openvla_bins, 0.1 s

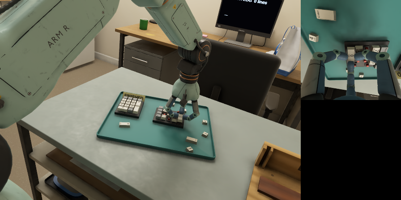R 108 59 797, -9 84 54, -73 -42 54, 16, tips 0 -17 133, 15 9 133, -12 7 132. Base. Camera 468, 12 -86 -50

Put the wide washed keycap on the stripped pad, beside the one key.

128 128 128 128 128 128 24 128 128 129 129 130 129 128 128 128 128 128 128
